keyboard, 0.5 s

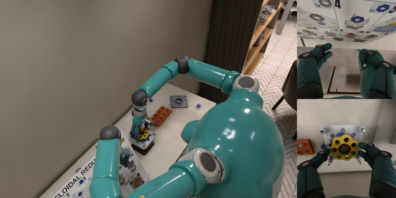R -61 964 773, -2 100 -2, -56 -3 -83, 69, tips 0 -49 145, 12 37 147, -12 37 147. L -139 863 490, 1 100 -1, 58 0 82, 73, tips 0 46 146, 12 -44 147, -12 -45 147. Base. Camera 1082, -2 69 73, 100 2 0

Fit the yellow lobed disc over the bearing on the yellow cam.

R> f8 x15 L> x1
